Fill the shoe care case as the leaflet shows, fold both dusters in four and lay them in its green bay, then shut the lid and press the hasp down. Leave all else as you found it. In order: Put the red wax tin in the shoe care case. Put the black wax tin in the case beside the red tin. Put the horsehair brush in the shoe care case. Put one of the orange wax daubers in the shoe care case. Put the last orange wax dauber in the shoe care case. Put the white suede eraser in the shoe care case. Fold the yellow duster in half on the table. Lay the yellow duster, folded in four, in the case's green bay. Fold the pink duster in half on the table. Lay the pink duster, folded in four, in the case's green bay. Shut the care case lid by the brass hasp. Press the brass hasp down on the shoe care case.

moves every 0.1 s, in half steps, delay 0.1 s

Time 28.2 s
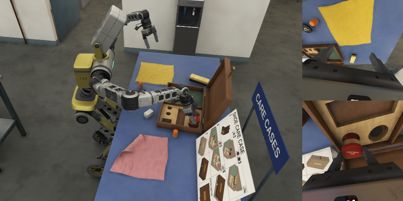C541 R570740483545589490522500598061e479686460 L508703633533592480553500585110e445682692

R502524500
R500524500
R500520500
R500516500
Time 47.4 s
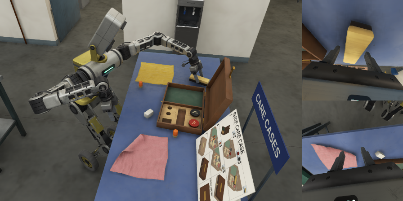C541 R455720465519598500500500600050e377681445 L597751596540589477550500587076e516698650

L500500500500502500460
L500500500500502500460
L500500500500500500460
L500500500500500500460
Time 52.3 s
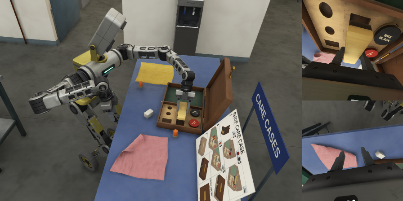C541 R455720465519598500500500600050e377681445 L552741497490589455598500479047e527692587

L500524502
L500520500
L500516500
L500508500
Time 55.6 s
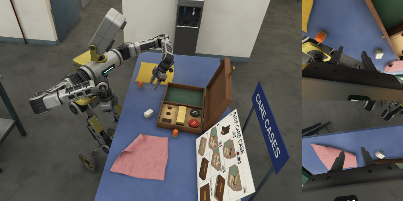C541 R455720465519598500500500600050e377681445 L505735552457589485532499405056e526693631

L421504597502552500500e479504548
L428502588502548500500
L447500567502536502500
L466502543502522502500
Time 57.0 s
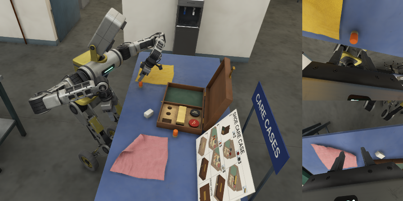C541 R455720465519598500500500600050e377681445 L486738576454589505489500401056e520696645

L500548502
L498544500
L500536500
L500520500
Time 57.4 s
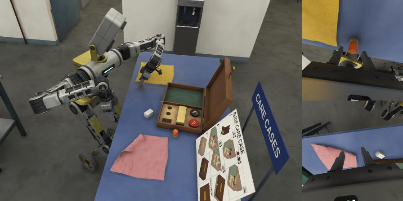C541 R455720465519598500500500600050e377681445 L485748577454589506488500401056e520700645

L500506500
hold
L500500500500500500460
L500500500500500500460
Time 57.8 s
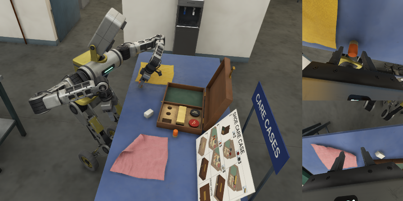C541 R455720465519598500500500600050e377681445 L485750577454589505488500401056e520701645

L500500500500500500460
L500500500500500500490
L500500500500500500490
L500500500500500500490
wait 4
L500484500
L500464500
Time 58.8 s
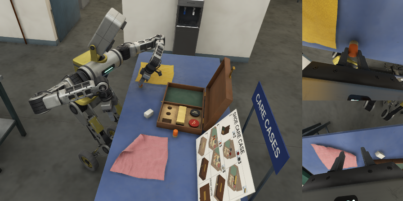C541 R455720465519598500500500600050e377681445 L485750577454589505488500401026e520701645

L502442500500498500500e498476498
L504426497500496500500e498470500
L508430487500482500500
L513448476500468500500
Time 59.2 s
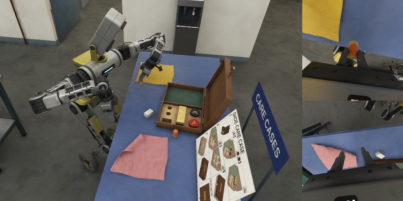C541 R455719465519598500500500600050e377681445 L486738577454589504490500400026e519696645

L520472469500456502500
L525492464500450502500
L527500464500448500500
L527500464500448498500
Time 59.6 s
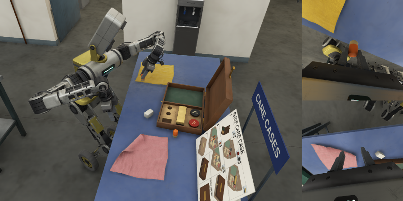C541 R455720465519598500500500600050e377681445 L491730569455589488526500403026e518695647

L527500464498448500500
L527500464498448500500
L527500464500448500500e497492505
L527500464500448500500
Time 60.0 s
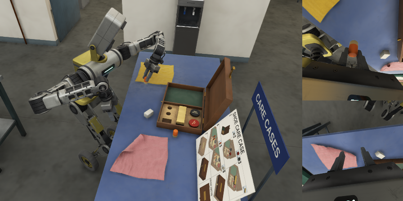C541 R455720465519598500500500600050e377681445 L496730562462589473558500418026e518695648

L529500465500448500500
L529500467500448500500
L529500465500448500500
L529500465500448500500
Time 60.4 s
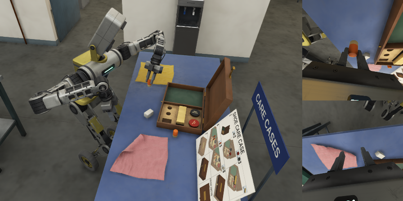C541 R455720465519598500500500600050e377681445 L502730554475589461585500447026e518694647

L529500467500448500500
L530500469500448498500e507480481
L530500469500448498500
L530498469500446500500
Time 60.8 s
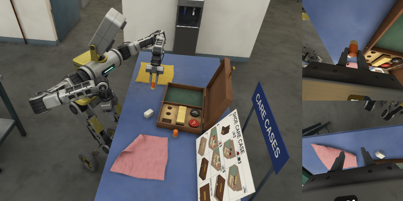C541 R455720465519598500500500600050e377681445 L509731547493589454599500484026e520691643

L532498469500446502500
L532500471500448500500
L530500471500448500500
L528500472498448500500e509472454
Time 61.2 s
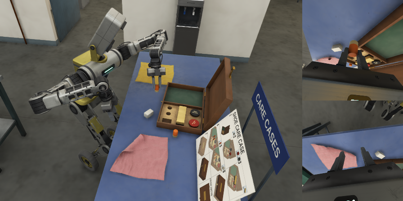C541 R455720465519598500500500600050e377681445 L517730539514589456596500529026e523685633

L530500471498448500500
L530500473500448500500
L528500474500446500500
L528500474500446500500
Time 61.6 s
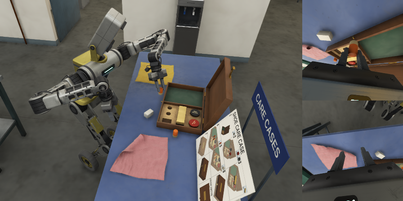C541 R455720465519598500500500600050e377681445 L523730533530589464577500564026e525680621

L528500474500448500500
L527500476500448500500e499478437
L527500476500448500500e497482438
L526502474500450500500e495488438
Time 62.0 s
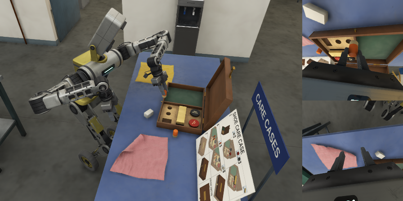C541 R455719465519598500500500600050e377681445 L529731528540589477550500587026e525676610

L529518467500462500500e497500442
L531532463500476498500e501512449
L526534468e503516463
L519528477498498500500
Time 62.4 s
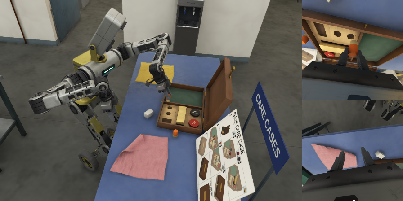C541 R455720465519598500500500600050e377681445 L535734521545589490522500597026e525676597

L510514488
hold
hold
hold
L500500500
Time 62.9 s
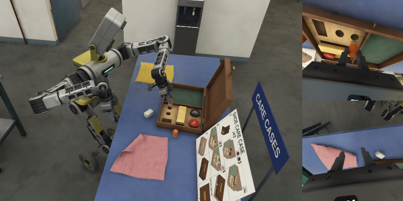C541 R455720465519598500500500600050e377681445 L538738518545589490521501598026e525679594

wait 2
L500512500
L500522500502500500500
L500526500
L500524500
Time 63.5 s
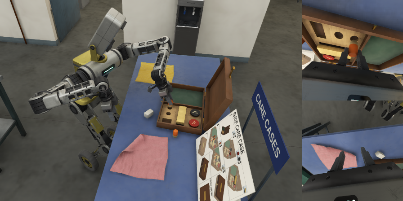C541 R455720465519598500500500600050e377681445 L538741518545589490521500598026e526680593

L500522500
L500518500
hold
hold
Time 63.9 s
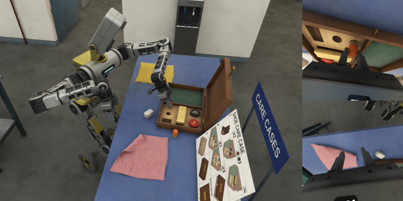C541 R455720465519598500500500600050e377681445 L538745518545589490521500598026e526682593

hold
L500504500
L500510500
L500514500
L500512500
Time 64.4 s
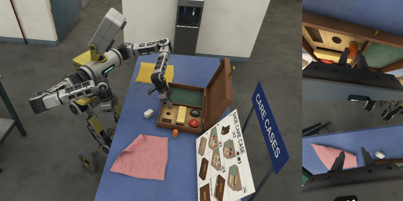C541 R455720465519598500500500600050e377681445 L538746518545589490521500598026e526683592

L500508500
L500504500500500500510
L500504500500500500506
hold
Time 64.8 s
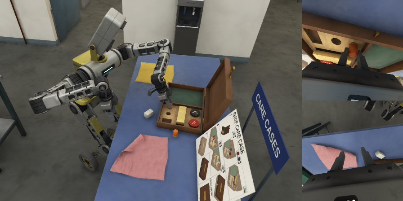C541 R455719465520598500500500600050e377681445 L538748518545589490521500598036e527683592

hold
hold
hold
R507502493500510500507 L500486500
R518506485498522500500 L500470500
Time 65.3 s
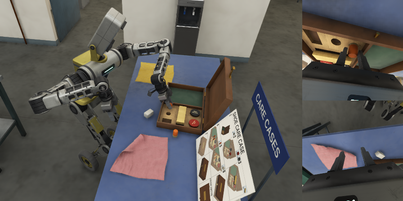C541 R456720465519598500501500600050e377681445 L538748518545589490521500598032e527684592

R529510477498534498500 L499448504500502502500e492470513
R538514470498546498500 L498432514503508504518
R541514466498552498500 L491438538505522505500
R543514465496554499500 L483454561507536507500
